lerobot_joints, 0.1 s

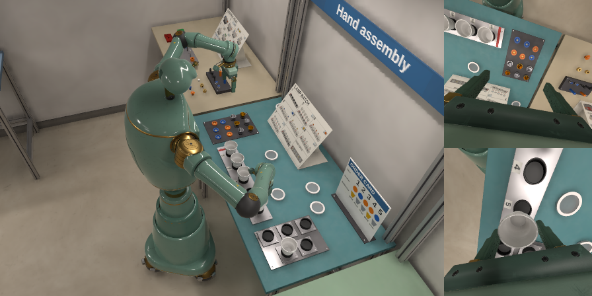R joints 79 67 -105 118 -132 82 -88, 351 -314 130, -1 0 -100, 87 50 0, 72. L joints 112 60 -97 114 141 -116 96, 402 281 373, 1 0 -100, -6 100 0, 110. Torso joints 462. Base. Camera -170 -1174 1547, 24 64 -73, 94 -33 2
{"right_j1.pos": 78.7, "right_j2.pos": 66.6, "right_j3.pos": -104.7, "right_j4.pos": 118.0, "right_j5.pos": -131.8, "right_j6.pos": 81.7, "right_j7.pos": -87.9, "right_grip.pos": 65, "left_j1.pos": 112.0, "left_j2.pos": 59.9, "left_j3.pos": -97.2, "left_j4.pos": 114.1, "left_j5.pos": 140.9, "left_j6.pos": -115.9, "left_j7.pos": 96.0, "left_grip.pos": 100, "t1.pos": 462.5, "forward.pos": 0.0, "left.pos": 0.0, "turn_left.pos": 0.0}

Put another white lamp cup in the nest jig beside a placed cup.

{"right_j1.pos": 78.5, "right_j2.pos": 59.5, "right_j3.pos": -104.6, "right_j4.pos": 118.7, "right_j5.pos": -133.7, "right_j6.pos": 83.6, "right_j7.pos": -80.7, "right_grip.pos": 60, "left_j1.pos": 112.1, "left_j2.pos": 59.9, "left_j3.pos": -97.2, "left_j4.pos": 114.2, "left_j5.pos": 141.1, "left_j6.pos": -116.0, "left_j7.pos": 96.0, "left_grip.pos": 100, "t1.pos": 461.5, "forward.pos": 0.0, "left.pos": 0.0, "turn_left.pos": 0.0}
